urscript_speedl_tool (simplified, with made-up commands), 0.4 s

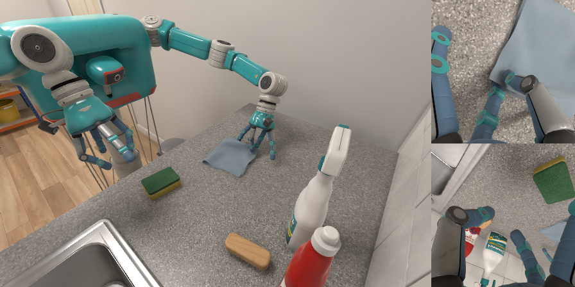R -207 270 311, 36 91 -21, 65 -8 75, 31, tips 0 -22 123, 96 0 108, 0 22 123, -96 0 109. L 125 427 533, -24 91 -35, -74 -40 -55, 0, tips 0 8 126, 75 0 122, 0 -6 128, -75 0 122. Camera 454, -1 60 80, 100 2 0

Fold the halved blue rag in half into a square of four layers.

right: speedl(in_tool([0.000, 0.000, 0.000, 0.00, 0.00, 0.00]), a=5)
right: rq_move(193)
right: set_thumb([0.000, 0.000, 0.000])
right: set_index([0.000, 0.000, 0.000])
right: set_middle([0.000, 0.000, 0.000])
right: set_ring([0.000, 0.000, 0.000])
left: speedl(in_tool([-0.002, -0.007, -0.003, -0.07, 0.03, -0.06]), a=5)
left: rq_move(254)
left: set_thumb([0.000, 0.000, 0.000])
left: set_index([0.000, 0.000, 0.000])
left: set_middle([0.000, 0.000, 0.000])
left: set_ring([0.000, 0.000, 0.000])
